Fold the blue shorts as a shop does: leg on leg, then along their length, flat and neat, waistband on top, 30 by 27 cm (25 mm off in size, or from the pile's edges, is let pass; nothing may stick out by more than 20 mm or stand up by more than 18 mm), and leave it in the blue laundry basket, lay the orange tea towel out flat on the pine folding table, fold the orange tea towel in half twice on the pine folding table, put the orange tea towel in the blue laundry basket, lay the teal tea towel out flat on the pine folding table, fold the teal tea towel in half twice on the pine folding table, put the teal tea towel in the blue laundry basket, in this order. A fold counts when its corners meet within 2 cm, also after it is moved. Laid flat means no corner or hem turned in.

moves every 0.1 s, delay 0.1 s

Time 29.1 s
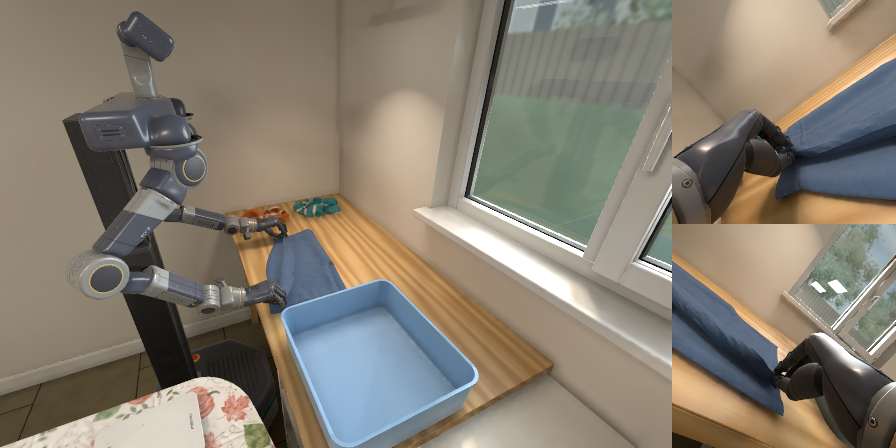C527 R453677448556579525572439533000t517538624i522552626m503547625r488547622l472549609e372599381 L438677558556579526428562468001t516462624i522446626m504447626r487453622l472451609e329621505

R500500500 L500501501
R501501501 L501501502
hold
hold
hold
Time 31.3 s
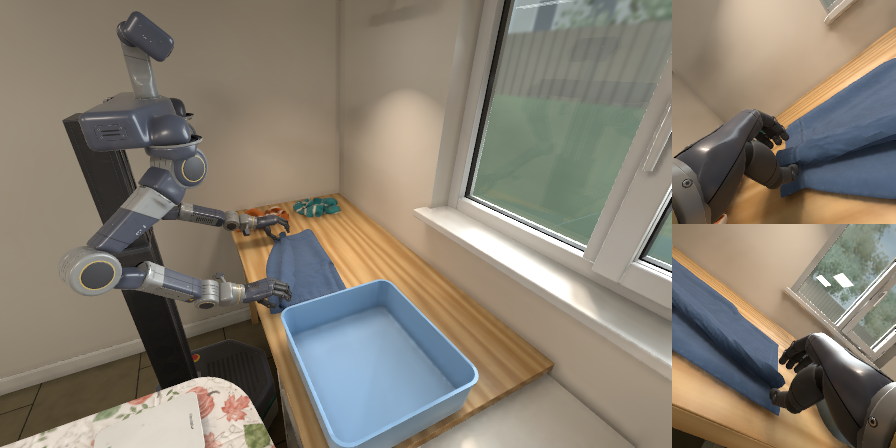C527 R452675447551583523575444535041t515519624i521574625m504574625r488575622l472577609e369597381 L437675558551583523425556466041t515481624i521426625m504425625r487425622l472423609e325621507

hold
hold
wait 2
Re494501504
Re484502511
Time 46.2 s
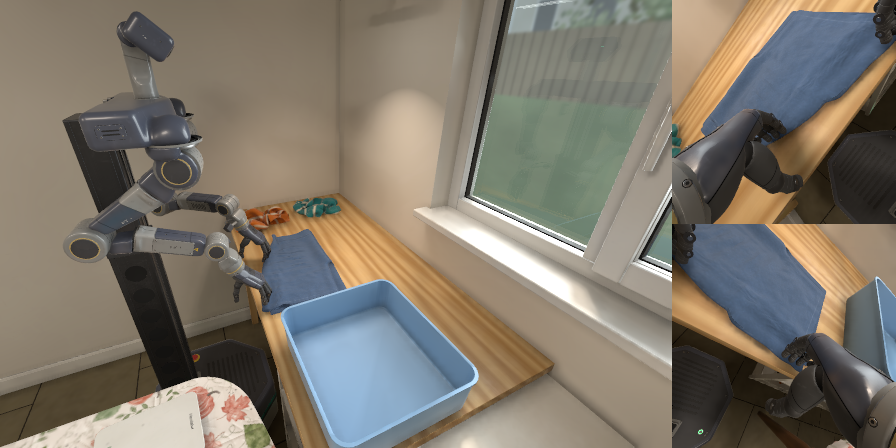C527 R427677449481598493593521532071t515504624i521590625m504589625r487590622l472591608e343601418 L415677509479598499402479494071t515496624i521411625m504410625r487410622l472409609e326625534

L500504500
hold
hold
hold
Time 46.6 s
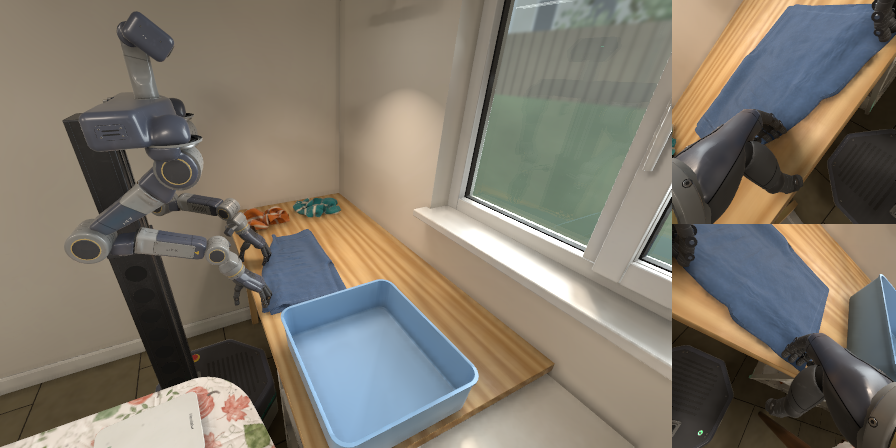C527 R427679449481598493593520532071t515504624i521590625m504589625r487590622l472591608e343601418 L415679509479598499402479494071t515496624i521411625m504410625r487410622l472409609e326625533

R500501500 L500500500
R500502500 L500502500
R500503500
L499502500
R499503500 L499503500
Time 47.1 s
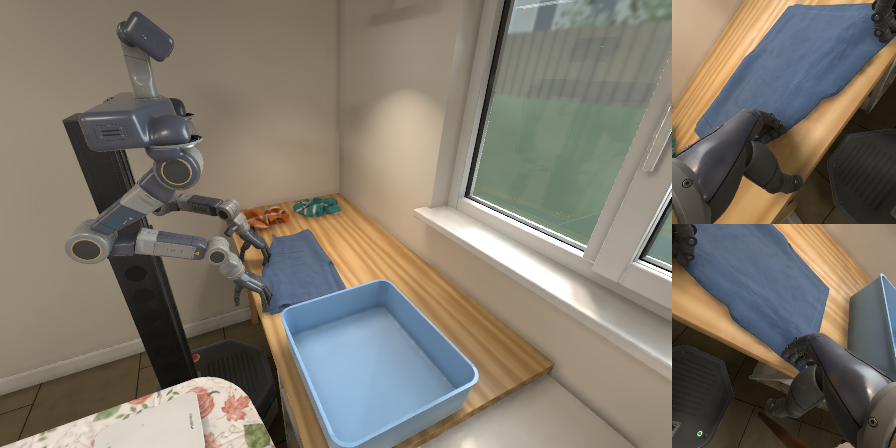C527 R427679449481598493593520532070t515504624i521589625m504589625r487590622l472591608e343601418 L415679509480598499402480494071t515496624i521411625m504410625r487410622l472409609e326625533

hold
hold
Rm500501501 Lm500500501
R500502500 L500503500i500499501
R502502500m501502501 L501503500
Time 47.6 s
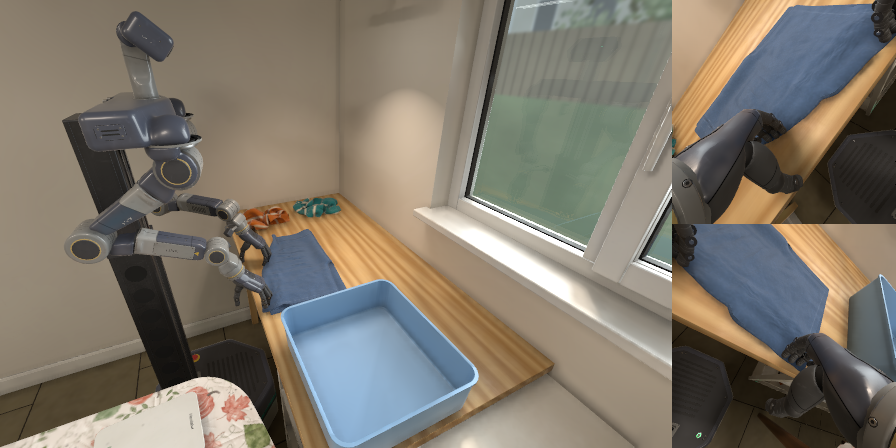C527 R427680449482598494593519532070t515504624i521589625m504588625r487590622l472591608e343601418 L415680509481598499402481494070t515496624i521412625m504411625r487410622l472409609e325625533

R503502500 L502503501
R504502500 L503503501i500497500
R504502500i501502500 L503503501m500498500
R504502500m500504500 L503503501i500495499
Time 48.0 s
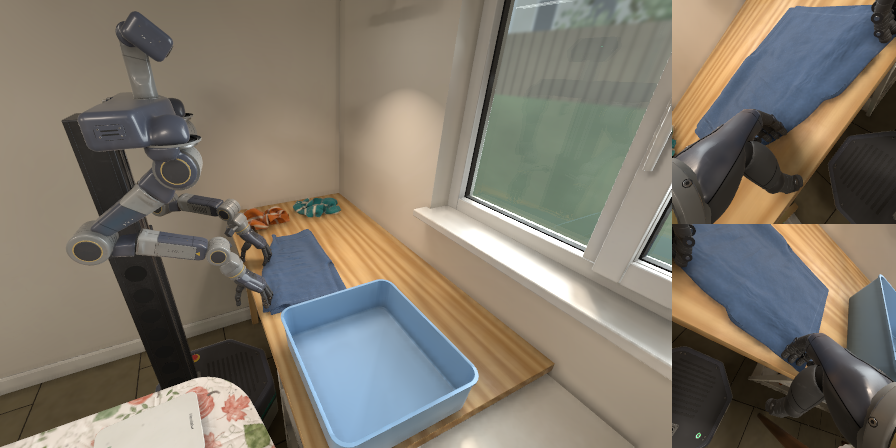C527 R428680449481598494593520532069t515504624i521588625m505588625r487590622l472591608e344602418 L416679509481598499402481494068t515496624i521414626m504412626r487410622l472409609e326625533

R504502500 L503503501i500494499
R504503500i500503500m499505500 L503503501m500497500
R504503501 L504503501i501494499
R504502501m499504501 L504503501
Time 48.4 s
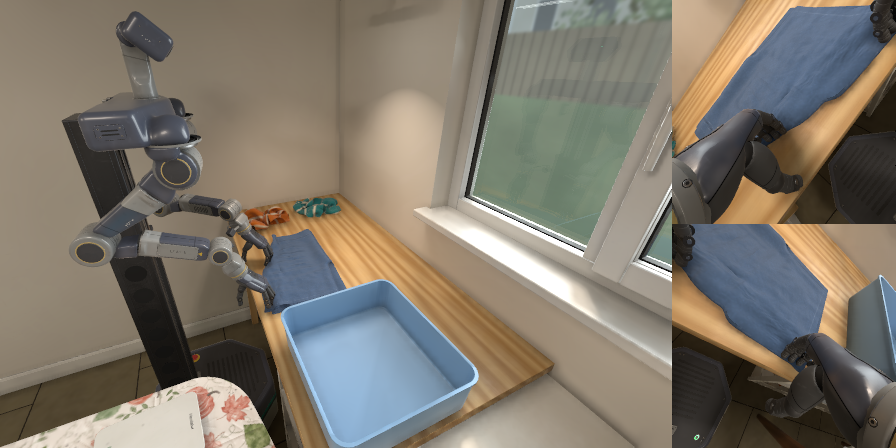C527 R430680450482598494593520532070t515504624i521588625m504589625r487590622l472591608e345604418 L418679510481598499402481494070t515496624i521411625m504411625r487410622l472409609e328626533

R504502500i500504500 L503503501i501495500
R504503500 L503503501
Ri499503500
hold
